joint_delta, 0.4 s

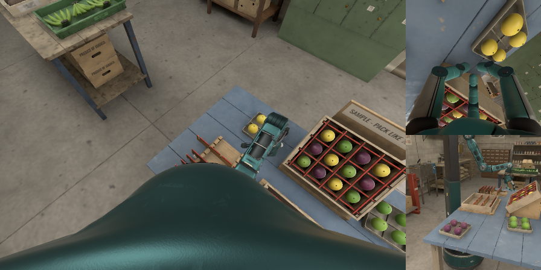R joints 37 20 83 -8 -113 -3, 435 -304 111, 34 -38 -86, 74 -45 49, 18, tips 0 -17 153, 15 9 153, -15 9 152. Torso joints 842. Base. Camera 94 -1 868, 47 -1 -88, -1 -100 0

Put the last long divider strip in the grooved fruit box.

R419540430339500229501i499499499m500500500 B500500500
